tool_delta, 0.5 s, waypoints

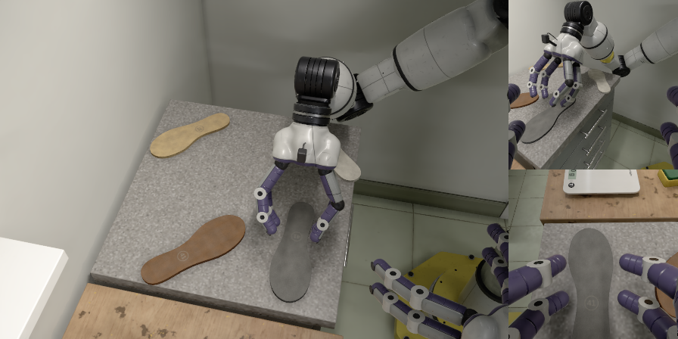R 79 1013 648, -14 76 -63, -98 0 21, 74, tips 29 -50 235, 29 50 234, -29 49 234, -29 -50 234. L 322 842 457, -31 30 90, 95 3 32, 202, tips 29 117 235, 29 -117 234, -29 -117 234, -29 117 234. Camera 1100, -1 78 63, 100 1 0

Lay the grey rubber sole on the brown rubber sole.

R479500542500505500501t500500500i500500500m500500500r500500500 L500500500500500500500
